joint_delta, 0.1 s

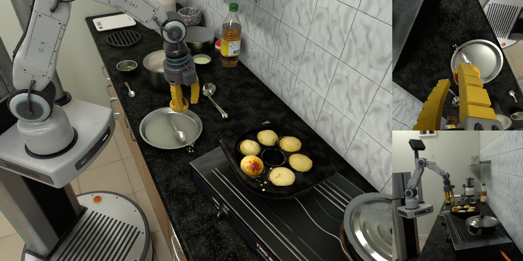R joints -34 22 107 45 101, 404 232 176, 9 6 -99, -91 -39 -11, 35. Torso joints 482. Camera 707 -460 758, -26 68 -68, 93 36 1

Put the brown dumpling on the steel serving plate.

R448516560446538497
